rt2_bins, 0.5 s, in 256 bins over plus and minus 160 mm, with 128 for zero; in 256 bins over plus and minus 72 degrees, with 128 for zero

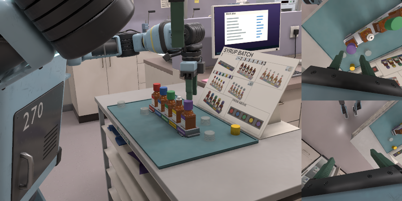R 425 -74 401, 0 0 -100, 0 100 0, 110. L 470 346 158, 1 -1 -100, 30 95 0, 50. Base. Camera 425 -631 457, -10 95 -31, 100 9 -5

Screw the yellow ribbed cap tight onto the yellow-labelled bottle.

0 128 128 128 128 128 128 0 219 123 128 128 129 200 140 128 128 128
